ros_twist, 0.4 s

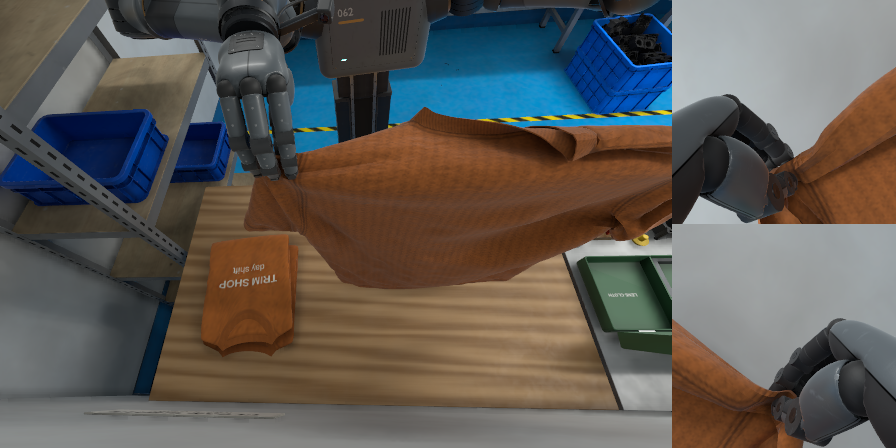R 650 -187 702, 60 1 -80, 80 2 60, 0, tips 17 46 120, 25 59 125, 6 59 125, -13 51 121. L 691 257 703, 61 -8 -79, -79 9 -61, 0, tips 18 -46 120, 25 -60 126, 6 -59 125, -13 -51 121. Base. Camera 876 -130 957, -48 -2 -87, 10 99 -8

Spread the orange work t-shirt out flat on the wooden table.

right_twist: {linear: {x: 0.000, y: 0.000, z: 0.000}, angular: {x: 0.00, y: 0.00, z: 0.00}}
right_gripper: {position: 0.000}
right_thumb: {thumb_x: 0.000, thumb_y: 0.000, thumb_z: 0.000}
right_index: {index_x: 0.000, index_y: 0.000, index_z: 0.000}
right_middle: {middle_x: 0.000, middle_y: 0.000, middle_z: 0.000}
right_ring: {ring_x: 0.000, ring_y: 0.000, ring_z: 0.000}
left_twist: {linear: {x: 0.000, y: 0.000, z: 0.000}, angular: {x: 0.00, y: 0.00, z: 0.00}}
left_gripper: {position: 0.000}
left_thumb: {thumb_x: 0.000, thumb_y: 0.000, thumb_z: 0.000}
left_index: {index_x: 0.000, index_y: 0.000, index_z: 0.000}
left_middle: {middle_x: 0.000, middle_y: 0.000, middle_z: 0.000}
left_ring: {ring_x: 0.000, ring_y: 0.000, ring_z: 0.000}
cmd_vel: {linear: {x: 0.001, y: 0.000}, angular: {z: -0.002}}
